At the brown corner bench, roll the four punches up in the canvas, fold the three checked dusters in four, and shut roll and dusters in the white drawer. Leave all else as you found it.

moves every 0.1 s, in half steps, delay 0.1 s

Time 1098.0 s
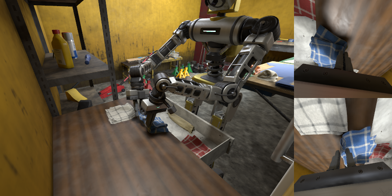C528 R489599397504592461584518552020e510553487 L500602380475597505417481448004e583565387

R502452513501500503500
R501468517497502512500
R504490521492506521505
R513502529489506526500
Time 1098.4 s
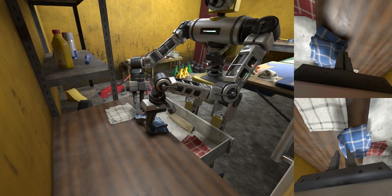C528 R489591401497591460583525550027e509554493 L500602380475597505417481448004e583565387

R522502537489506529500
R529502541489506529500
R532502540489506529504
R535504535488506530500
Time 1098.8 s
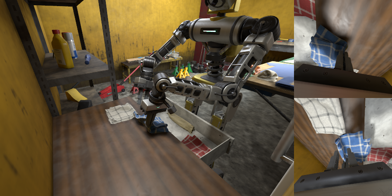C528 R494591409476585453578546543031e512560507 L500602380475597505417481448004e583565387

R533504530490506531500
R534508525491504530500
R536514522491502530503
R537520520490502531500
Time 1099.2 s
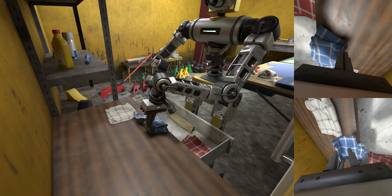C528 R500592415458575448568564537031e517564514 L500602380475597505417481448004e583565387

R537524520490504531500
R536528517490504531500
R532530513490502531500
R526534511490502531500
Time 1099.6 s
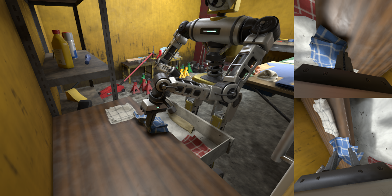C528 R510598419439556444549582529034e529571521 L500602380475597505417481448004e583565387

R522536506487502532503
R520540503486500531500
R519544500487500529500
R515538498490500524500
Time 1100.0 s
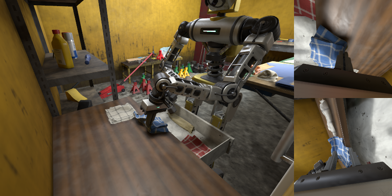C528 R514605421429538441531593521037e536574523 L500602380475597505417481448004e583565387

R509528496492500516500
R504514498495500509500
hold
R500502500
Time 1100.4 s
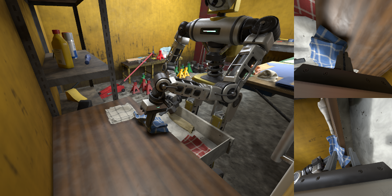C528 R516612420425524439519597515037e540576520 L500602380475597505417481448004e583565387

hold
R498500499
R491504492
R482510484500500500497
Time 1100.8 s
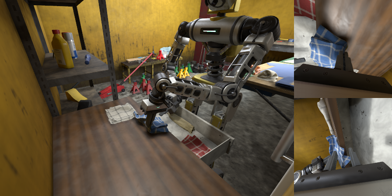C528 R516612420425524439519597515037e540576520 L500602380475597505417481448004e583565387

R476510481
R476508481
R478504482
R478500482501500498500
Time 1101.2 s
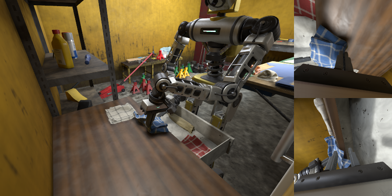C528 R512614416425524439519597515034e539577517 L500602380475597505417481448004e583565387

R476498481
R478500482
R486500489
hold
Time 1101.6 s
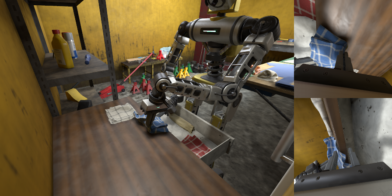C528 R507614412425525439519597516034e538576513 L500602380475597505417481448004e583565387

hold
hold
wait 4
R502500501500500500488
R503498499499500502477
